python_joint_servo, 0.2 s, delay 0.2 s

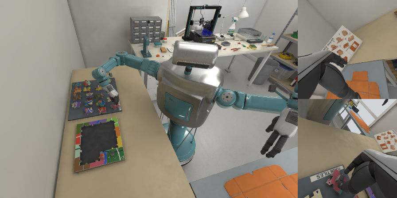R joints -35 81 54 116 120 -80 -68, 378 -377 852, 0 0 -100, 10 99 0, 13, tips 15 27 125, 15 67 126, 6 43 74. L joints 65 106 3 115 111 -96 25, 360 421 1127, 0 0 -100, -100 0 0, 96, tips 15 12 123, 21 -106 124, 4 -106 125. Torso joints 158. Base. Camera 863 223 1578, -62 -40 -68, -58 81 5
right.servo_j([-0.619, 1.412, 0.951, 2.018, 2.095, -1.389, -1.178])
right.gripper.move(0.013)
right.move_thumb(0.015, 0.027, 0.125)
right.move_index(0.015, 0.067, 0.126)
right.move_middle(0.006, 0.043, 0.074)
left.servo_j([1.132, 1.856, 0.048, 2.013, 1.939, -1.680, 0.439])
left.gripper.move(0.096)
left.move_thumb(0.015, 0.012, 0.123)
left.move_index(0.021, -0.106, 0.124)
left.move_middle(0.004, -0.106, 0.125)
torso.move(0.158)
base.move(0.000, 0.000, 0.000)

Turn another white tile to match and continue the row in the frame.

right.servo_j([-0.636, 1.407, 0.904, 2.017, 2.073, -1.341, -1.213])
right.move_index(0.015, 0.066, 0.126)
right.move_middle(0.006, 0.044, 0.074)
left.servo_j([1.133, 1.856, 0.048, 2.013, 1.939, -1.681, 0.439])
